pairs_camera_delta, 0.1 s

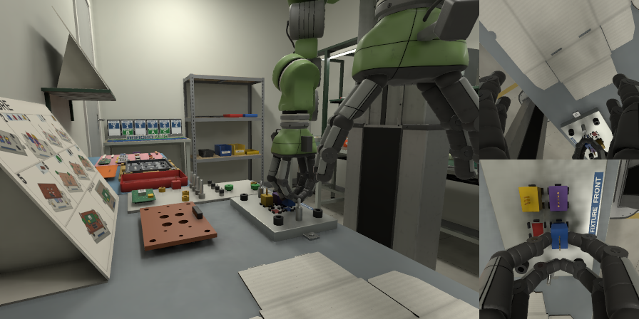R 118 80 575, 1 99 16, 92 -7 38, 13, tips 18 -13 146, 18 16 146, -18 6 142, -18 -4 142. L 165 9 277, 1 99 16, -98 -2 19, 126, tips 18 74 147, 18 -74 147, -18 -74 147, -18 74 147. Base. Camera 228, -1 -99 -16

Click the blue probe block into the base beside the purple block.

R: position x=-1 y=+3 z=+0 grip=-13 thumb thumb_x=+0 thumb_y=+28 thumb_z=-16 index index_x=+0 index_y=-41 index_z=-25 middle middle_x=+0 middle_y=-27 middle_z=-18 ring ring_x=+0 ring_y=+27 ring_z=-19 | L: position x=+0 y=+0 z=+0
